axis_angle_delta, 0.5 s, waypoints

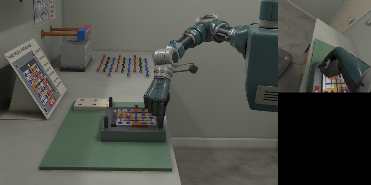R 370 -51 937, 0 2 -100, 9 100 2, 5, tips 15 31 124, 16 59 126, 7 45 63, -10 42 56, -22 42 51. Base. Camera 162 1100 1382, 23 -93 -29, -97 -25 2

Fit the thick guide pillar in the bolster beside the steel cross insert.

position: 0.1 0.0 0.0; gripper: 0.8; thumb: 0.0 -0.1 0.0; index: 0.0 0.2 0.0; middle: 0.0 0.0 0.0; ring: 0.0 0.0 0.0; little: 0.1 -0.1 0.0
base: 0.0 0.0 0.0
